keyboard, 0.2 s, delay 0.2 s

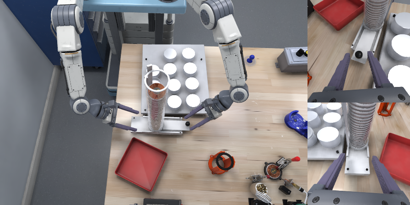R -82 919 290, 79 61 -7, -9 0 -100, 67. L 156 926 285, -66 70 -27, -39 0 92, 43. Camera 992, 0 93 38, 100 0 0

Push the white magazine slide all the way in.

-
